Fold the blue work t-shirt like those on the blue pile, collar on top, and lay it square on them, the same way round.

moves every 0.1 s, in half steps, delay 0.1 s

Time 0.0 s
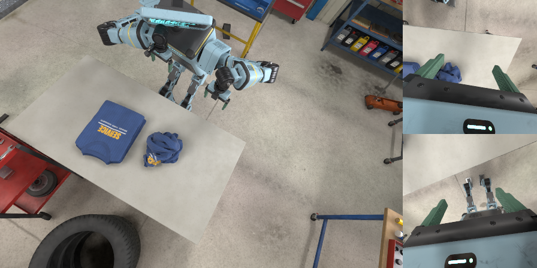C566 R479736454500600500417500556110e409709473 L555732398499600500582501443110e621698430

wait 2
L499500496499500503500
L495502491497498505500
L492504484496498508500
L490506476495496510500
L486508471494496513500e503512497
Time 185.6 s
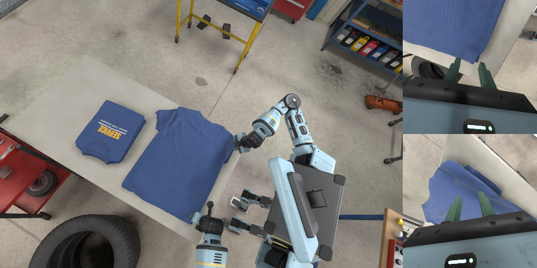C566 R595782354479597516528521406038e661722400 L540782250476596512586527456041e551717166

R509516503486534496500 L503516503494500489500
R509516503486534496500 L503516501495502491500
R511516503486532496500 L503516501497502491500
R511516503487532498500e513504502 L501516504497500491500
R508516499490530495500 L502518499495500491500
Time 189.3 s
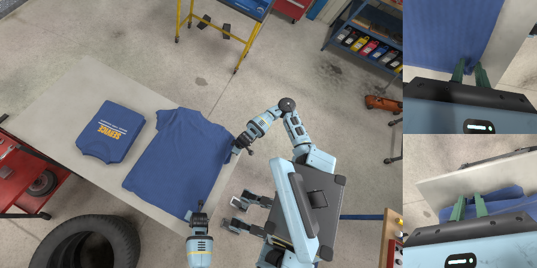C566 R602803353499600501454500411018e661733400 L540804249499600501589501454019e546726174

R500510500497500499496 L496508501497500499495
hold
R501508502499500498496 L496508501499500498496
L494508502e499498503
R500508500500500500497 L494508502499500498497e497496505
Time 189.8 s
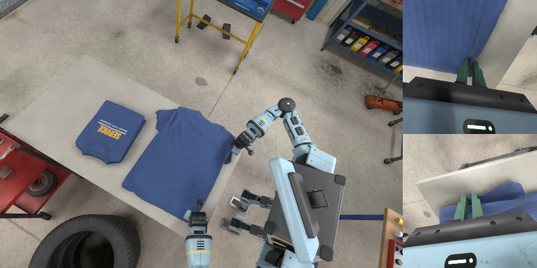C566 R602803353500600500454500411010e661733400 L539804249500600500589501454011e545726175

Re500498500
R500508500497500499495 L496508501
R500508500 L494508502500500500495
hold
L497508499
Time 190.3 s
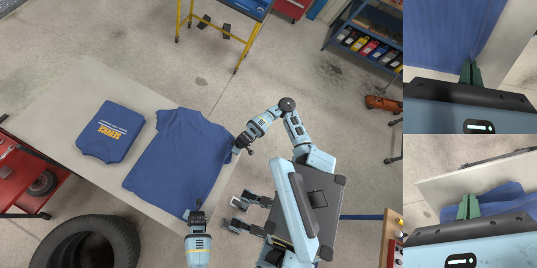C566 R602803353499600500454500411003e661733400 L538804250499600500589501454003e545725176

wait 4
R505502496 L499502498
R509496490 L499496498
R511492488 L502492499
R511488488 L504490499
R515490482 L504492499
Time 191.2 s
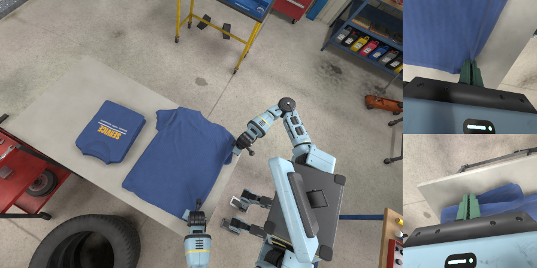C566 R603802351500600500454500411003e662732400 L538802249499600500589501455003e545724175

R518496473
R520498470
R520498470 L502500499
R520498470
R519498468e487496498 L501498497
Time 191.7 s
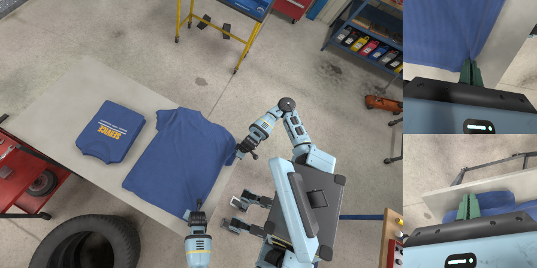C566 R608801345500600500454499411003e661732400 L538802249500600500589501455003e545724175

R519498468
R518498471 L502500499
R511500484
R504502494500500500500
L500500500
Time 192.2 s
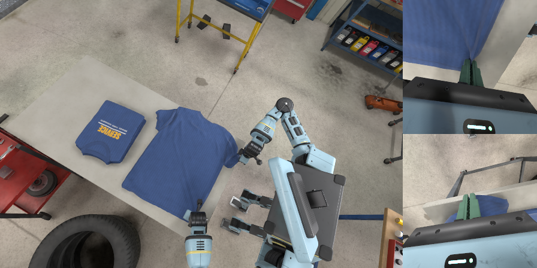C566 R612800338500600500454500411003e658732399 L538801249499600500589501455003e546724175

R500500500
hold
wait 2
R498500501 L496500501 B499500500
R494500502 L494500502 B497500500
R491500503 L492500503 B495500499
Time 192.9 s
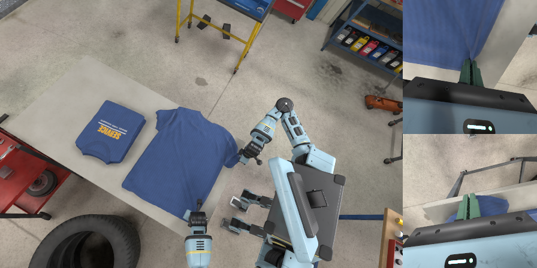C566 R612801338500600500454500411003e658732399 L538801249500600500589501455003e546724175

R489500506 L491500505 B494500499
R485500507 L487500506 B492501499
R482500508 L484500508 B491501500
R480500509 L481500506 B489500499
R478500510 L477500508 B488500499
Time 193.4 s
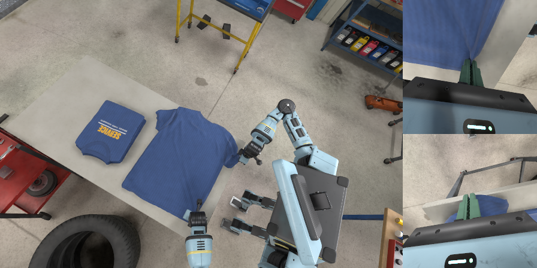C566 R612801338500600500454500411003e660732397 L538801249500600500589500454003e548724175

R477500512 L476500510 B487500499
R475500513 L476500510 B486500499
R472500511 L474502511 B485500499
R470500512500498500500e486492496 L472500511500498500500 B484500499
R469500515 L470500512 B484500499
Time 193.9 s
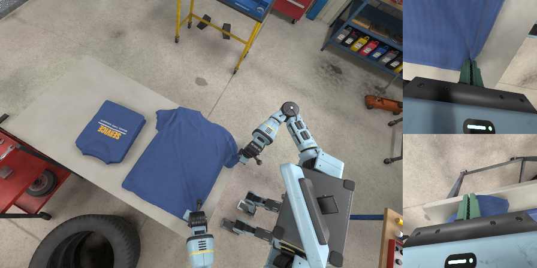C566 R612801338500600500454500411003e665732393 L538801249500600500589500454003e553725176

R469500515 L470498512 B484501498
R469502515 L470500512 B483501498
R468500513 L470500512 B483500499
R471500514 L472500511 B484500499
R471500514 L473500513 B484500499
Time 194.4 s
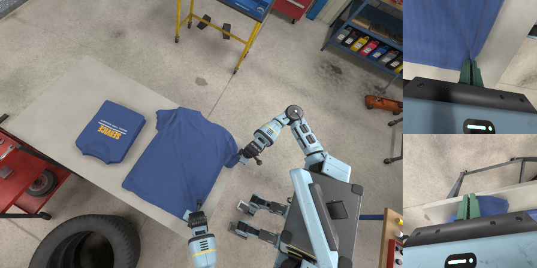C566 R612801338500600500454500411003e670732388 L538801249500600500589500454003e559725177

R471500514 L472502511 B485500498
R474500511 L473500509 B486500499
R477500512 L476498510e496494520 B487501499
R478500510500498500500 L480500509 B488501499
R480500509 L481500506 B489500499
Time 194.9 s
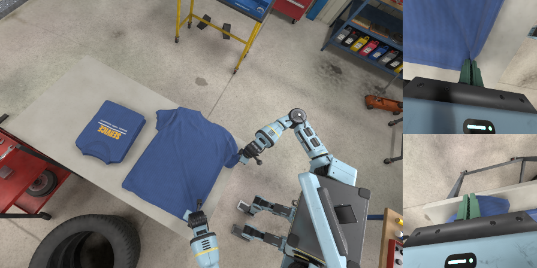C566 R612801338500600500454500411003e674732383 L538801249500600500589500454003e565726179

R482500508 L484502508500498500500 B490500499
R485502507 L485500507 B492500499
R489500506 L489500504 B494500500
R491500503 L491500503 B495500500
R492500503 L495500504
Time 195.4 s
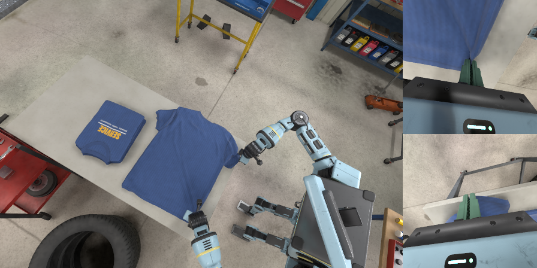C566 R612801338500600500454500411003e676732380 L538801249500600500589500455003e568726180

hold
hold
hold
hold
hold
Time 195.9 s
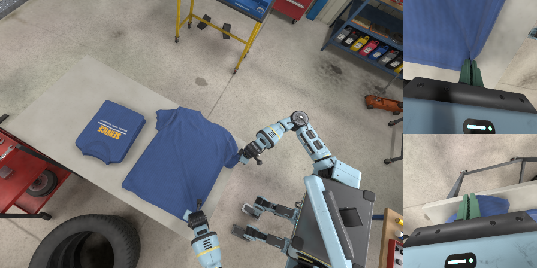C566 R612801338500600500454500411003e676732379 L538801249500600500589500454003e569726180

R510500492 L502500499
R518500485 L504500499
R524500484
R526500483 L505500496
R528502484 L515500493
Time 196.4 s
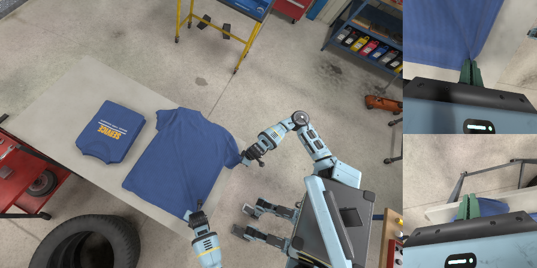C566 R616801335500600500454500411003e678732380 L539801249500600500589500454003e569726180

R528502484 L525500487
R530500483 L531500485
R530498483 L531500485
R531500485 L531500485
R531500485 L530500483499500498500
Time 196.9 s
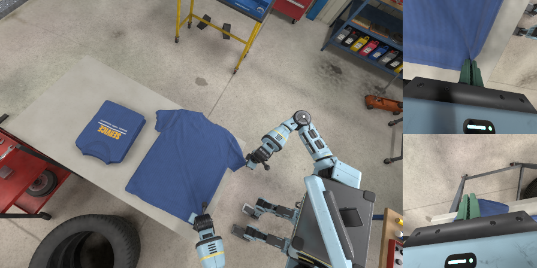C566 R624801331500600500454500411003e681733381 L546801246500600500589501454003e570725175

R532500483 L531500485
R530500483 L531500485
R530500483e507494502 L531500485
R531500485 L530500483
R530498483 L531500485
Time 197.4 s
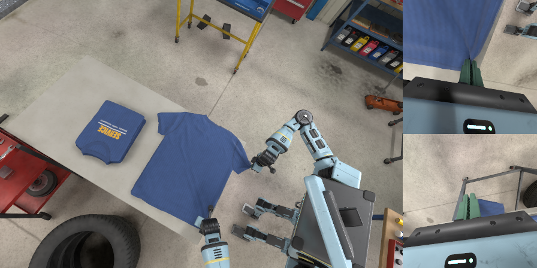C566 R632801326500600500454500411003e684733382 L554801241500600500589500455003e571725169

R532500483 L531500485
R532500483 L531500485e506492481
R529500486 L529500486
R518500492 L518500492
hold
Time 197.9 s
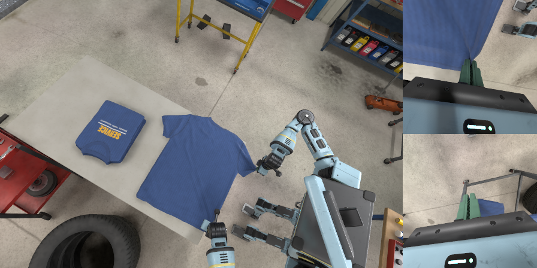C566 R640801322500600500454500411003e687733383 L562801237500600500589500455003e573724164

hold
L500500500
hold
R498494501 L500498500
R492468503 L498488501
R485440507 L494478502
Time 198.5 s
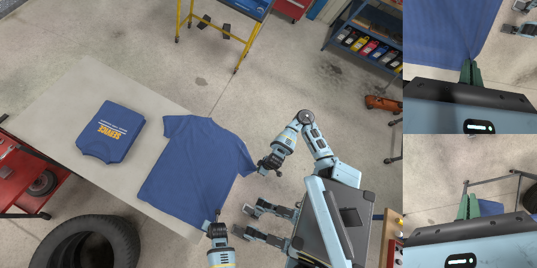C566 R641800322500600500454500411003e687733383 L562801237500600500589500455003e573724163

R484426508 L494474502
R482424510e499454498 L492474503
R471428514 L489476506
R458432520 L485478507
R453436522 L484478508
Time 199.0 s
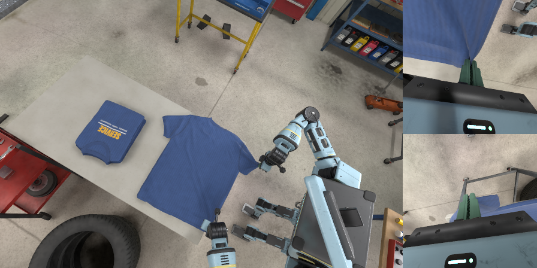C566 R635782325500600500454500411003e687723383 L560795238500600500589500455003e573721164

R449436525 L482478508
R441444530504498505500 L479480511
R431454534505500509500 L477484512
R425456536506500513500 L475484513
R424458538506500513500e474478486 L472486511
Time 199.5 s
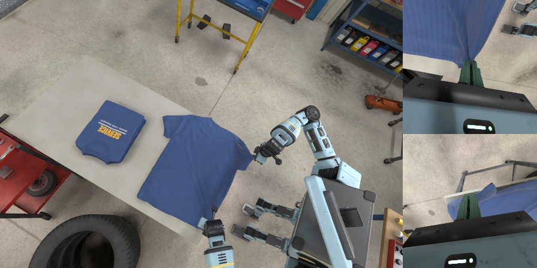C566 R620766332497600501455500411003e682717381 L555789241500600500589500455003e572720166

R420468539507500515500e474480486 L470488512
R415478541510500516500 L470492512
R411484543510500516500 L469494515e495494523
R412486544508500516500 L469496515e496490525
R412498544508500516500 L469498515e497496522
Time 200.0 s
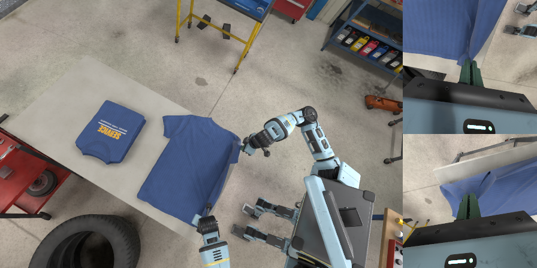C566 R598758343485598508455500411003e674713376 L547787244500600500589500454003e571719171

R412508544508500516500 L471502514
R411516543508500516500 L471504514
R411518543508500516500 L469506515
R417526541508500516500 L470508512
R422538539507500515500 L474512511501500502500
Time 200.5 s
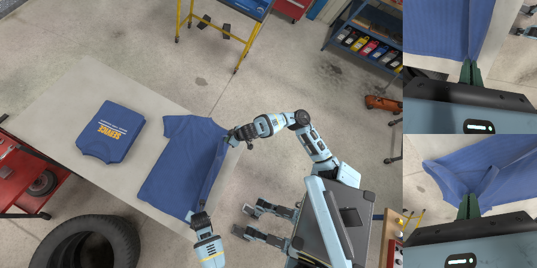C566 R575759354471595514455500411003e663716371 L539787248500600500589499455003e569719178

R425544536507500515500 L474514511
R427546535509500514500 L475514513
R437554532508500512500 L479516511
R444562527506500511500 L482520508
R449566525504500511500 L483522506
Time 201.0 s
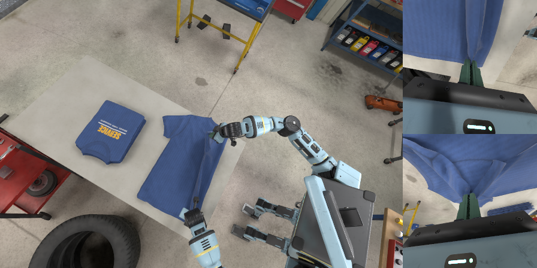C566 R555770364461590520455501411003e653723364 L532791252500600500589500455003e568722184

R453566522503500509500 L484522508
R463572517504500507500 L487524506
R476578510 L491524503
R484580508501500504500 L492524503
R485572507501500504500 L494524502
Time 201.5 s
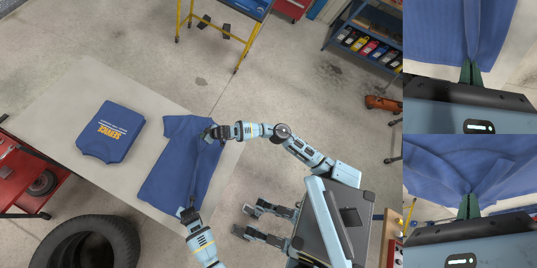C566 R544791370455586523455500411003e645737356 L528797253500600500589500455003e568727189

R491546503 L498516501
R496516501
L500500500
hold
hold
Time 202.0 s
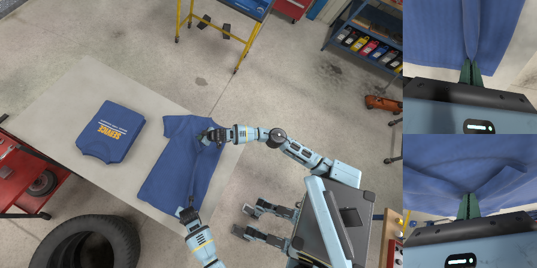C566 R542798370454585524455500411003e644740354 L528800254500600500589500454003e568728189

R511468496499500496500 L504488499
R525434492496500493500 L507476496
R530414490496500493500e521444531 L511470494
R532418487495500491500 L511472496
R530420488494500489500 L509474497
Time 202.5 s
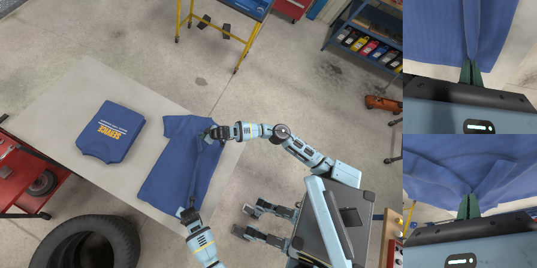C566 R546787369457587522455500411003e647733358 L529796253500600500589500455003e568726187

R532422487494500489500 L509474495
R544432481494500489500 L515478493
R554446473494500489500 L520482491
R559454470494500487500 L522484490e502484482
R561454469494500487500 L520484491499500498500e503484484
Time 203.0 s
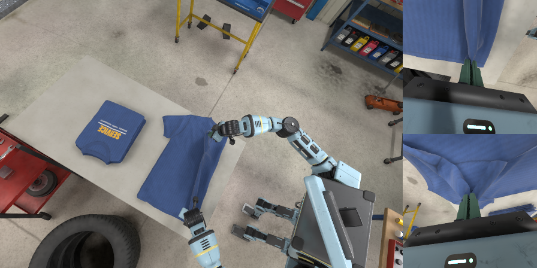C566 R557769364465592518455500411003e653722364 L533790251500600500589501455003e569723183

R561454469494500487500 L522486490e503488484
R561456469494500487500 L522486490
R564466466494500487500 L522490490
R568484464491500486500 L524496490
R571488466491500486500 L524494490
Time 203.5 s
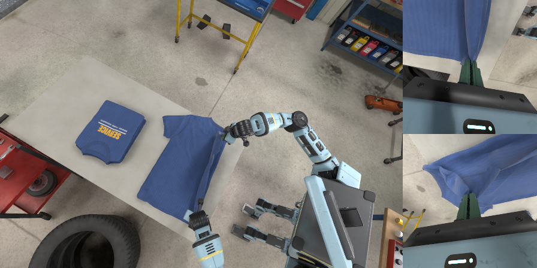C566 R574758356475596513455500411003e661715370 L538787249500600500589500455003e569719178

R571488466493500485500 L524494490
R570488464493500485500 L525496487
R572490463493500485500e528490514 L525498487
R577502459493500485500e528492514 L526502489
R583512457490500484500e533498516 L527504487
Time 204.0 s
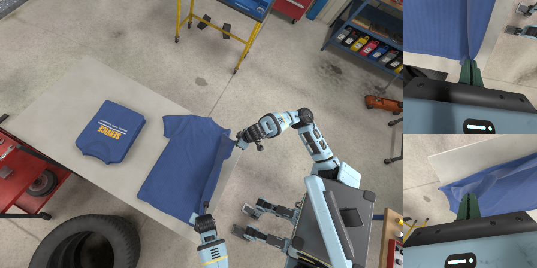C566 R593755346487599507455500411003e669713374 L545785245500600500589500455003e571718173

R587520456490500482500 L529508486
R576520462492500484500 L527506487
R525514487498500494500 L509502497
R472510516502500506500 L491504505
R443510532504500511500 L480504509
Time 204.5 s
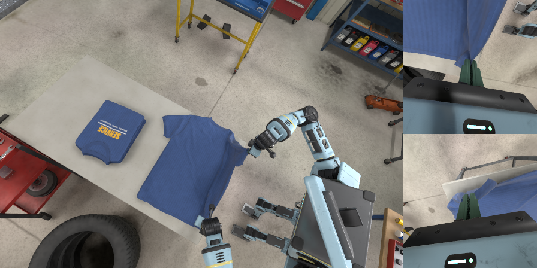C566 R610759338498600502455501411003e676714378 L551787242500600500589500455003e572719169

R438510536506500513500 L478504510
R434510537506500513500 L479504511e497496516
R428512537506500513500 L477504512
R425514540506500513500 L475504513
R423516541506500513500 L474506511
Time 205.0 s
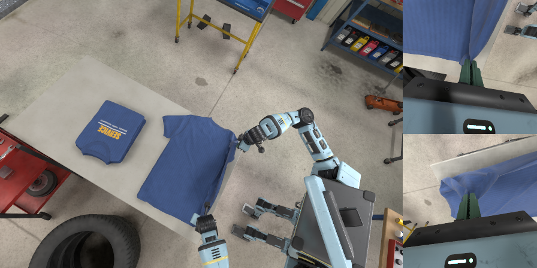C566 R594761347488599506455500411003e670716375 L545787245500600500589500455003e570719173

R428524537506500513500 L474508511
R434536535506500511500 L476510510
R436542534506500511500 L478512510
R437544534506500511500e473516482 L480514511
R446550529506500511500 L482518508
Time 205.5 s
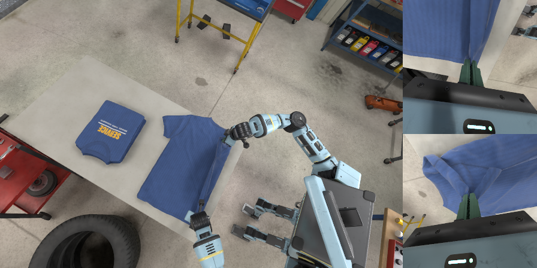C566 R575768357479597511455500411003e661721370 L539790248500600500589500455003e569721178

R455554523503502509500 L484518508
R458560520503500508500 L485520507
R460560520503500508500 L487520504
R472564516 L491520503
R482566510503500503500 L494522502
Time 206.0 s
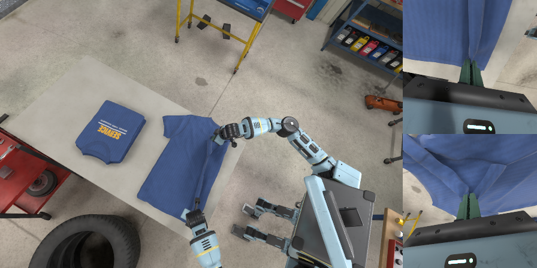C566 R561785364471595514455500411003e653730365 L534795251500600500589500455003e568725183

R485568507503500503500 L496524501
R487564504 L494522502
R492542503501500502500 L496512501
hold
hold
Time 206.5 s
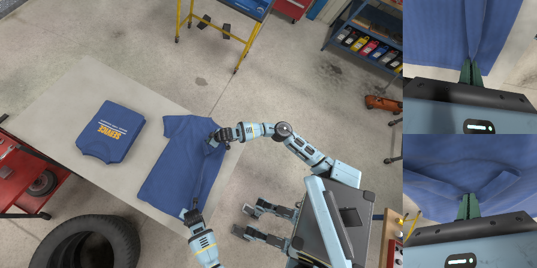C566 R558799365470594516455500411003e651737362 L533800251500600500589500455003e568727184

L500500500
hold
hold
hold
hold
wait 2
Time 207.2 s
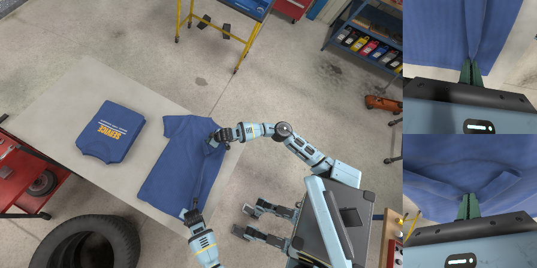C566 R558799365470594516455500411003e651737363 L533800251500600500589500455003e568727184

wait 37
R511470494499500498500 L506490498
R523438488497500497500 L509480497
R531422485497500497500 L511472494
R532426483498500494500 L511474494
R530426483498500494500 L511474496
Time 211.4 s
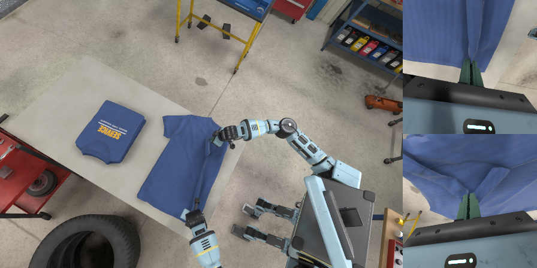C566 R563787363471595515455500411003e655731366 L535796250500600500589500455003e568725182

R530428483496500493500 L511476496
R543442477496500493500 L516480492
R557456470495500491500e530470520 L520484491
R566464465494500489500e534470520 L522486490
R566464465494500489500e529478518 L522488490
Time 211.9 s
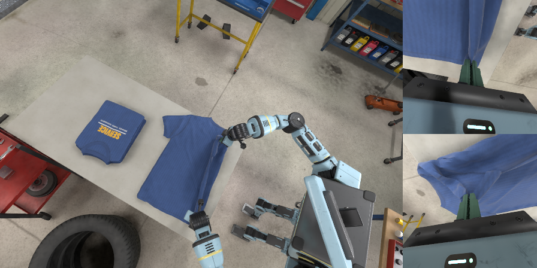C566 R577770355478597511455500411003e663721372 L540790248500600500589500455003e569721177

R564466466494500489500e528482516 L524490490e504488482
R566468465494500487500 L523490488
R570478464494500487500 L523490488
R575498460494500487500 L525500487
R577504459494500487500 L526502489
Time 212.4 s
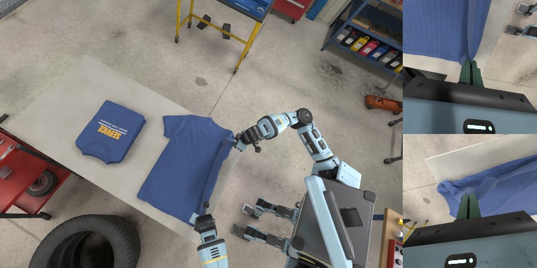C566 R594764347487599506455500411003e670717375 L546788245500600500589500455003e570719173

R579506459494500487500 L526502489
R579506459494500487500 L527502487
R576508457494500487500e527496512 L527504487
R576526457495500491500 L528510489
R578544457496500495500 L528516489
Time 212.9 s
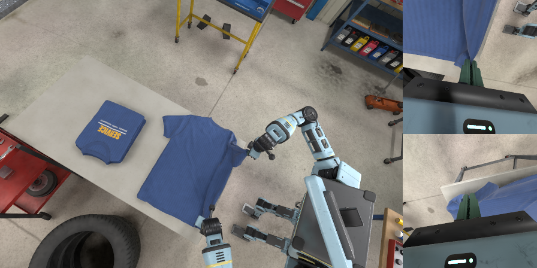C566 R614766336497600501455500411003e678718379 L553789242500600500589500455003e572719168

R581554458 L529518486
R575554460499500496500 L527518487
R557558470 L520518489
R538566481 L511520494
R530570488e510528505 L506520498
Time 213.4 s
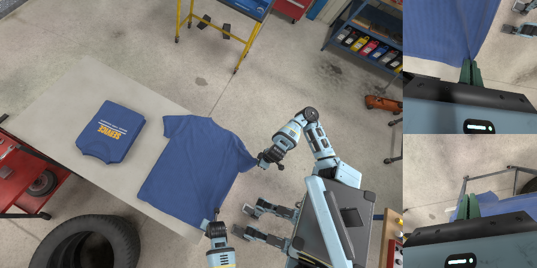C566 R633781326500600500455500411003e686724383 L559794239500600500589500455003e573721164

R525564492e509524503 L506518498e497500499
R515538495 L506510498
hold
L500502500
R500500500
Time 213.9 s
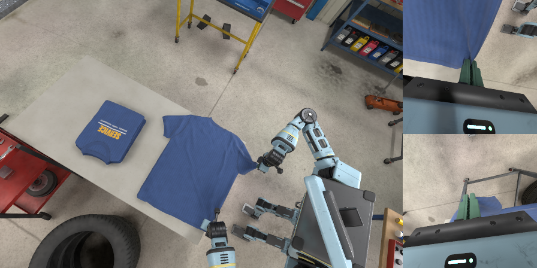C566 R637791325500600500455500411003e687729383 L560797238500600500589500455003e573722164

hold
hold
R511528494 L504506499
R518548492 L503512497
R497514503 L498502501
R468460517 L491484505
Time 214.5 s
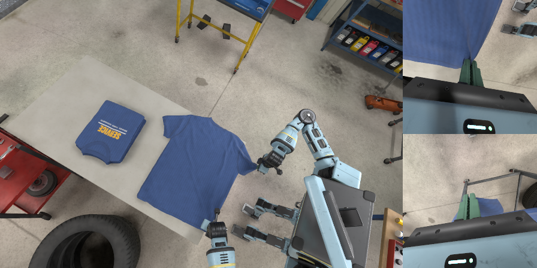C566 R639797324501600500455500411003e687732383 L561798238500600500589500455003e573723164

R455434523 L487474506
R451434525 L485474505
R441448532501500502500e480468492 L480478509
R429464541 L473482513
R425472546501500502500 L471486514
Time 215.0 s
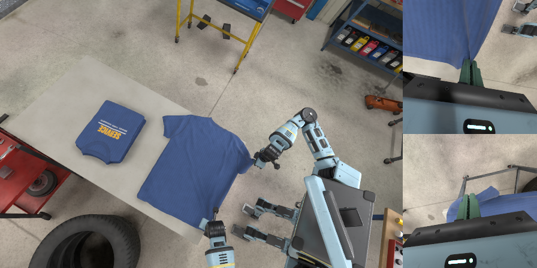C566 R626782331500600500455500411003e683724382 L556792240500600500589500455003e572720166

R425472546501500504500 L471488514
R426480544504500505500 L471490514
R426490544504500507500 L472494511
R426498544505500509500 L472498511
R427500546505500509500e468498486 L473498513
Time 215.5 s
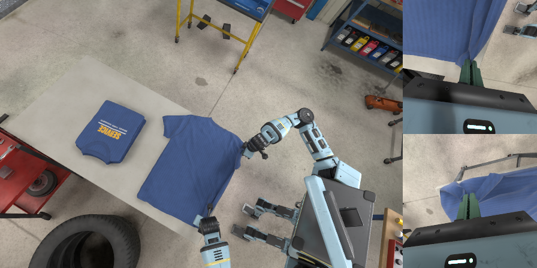C566 R607777342497600502455500411003e677724379 L549790243500600500589500455003e571720170

R429506545503500508500e468498486 L473502513e499498522
R430510543503500508500 L472504511
R431516540505500509500 L472506511
R433520539505500509500 L477510512
R441524537504500507500 L478510510
